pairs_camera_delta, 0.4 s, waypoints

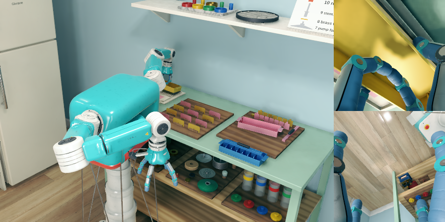R -34 235 1328, -2 90 44, 46 -39 80, 126, tips 0 -73 123, 72 0 123, 0 72 123, -72 0 123. L -15 -183 2516, -13 92 38, 61 -23 76, 77, tips 0 47 123, 5 0 112, 0 -43 123, -5 0 112. Base. Camera 1006, 2 -90 -44

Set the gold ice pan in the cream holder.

R: position x=+0 y=+0 z=+0 middle middle_x=+0 middle_y=+0 middle_z=+0 ring ring_x=+0 ring_y=+0 ring_z=+0 | L: position x=+7 y=+11 z=+4 rotation rx=-0.1 ry=+0.2 rz=+0.2 grip=-15 thumb thumb_x=+0 thumb_y=-34 thumb_z=-10 index index_x=-4 index_y=+0 index_z=-3 middle middle_x=+0 middle_y=+46 middle_z=-20 ring ring_x=+4 ring_y=+0 ring_z=-3 | base forward=+0 left=+0 turn_left=+0.0
